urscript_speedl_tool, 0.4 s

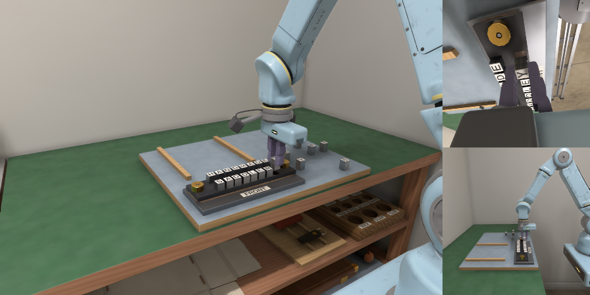R 116 282 647, 0 100 0, 49 0 -87, 15. Camera 363, 0 37 93, 100 0 0

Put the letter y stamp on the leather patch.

speedl(in_tool([-0.001, 0.000, 0.039, 0.00, 0.00, 0.00]), a=5)
rq_move(222)
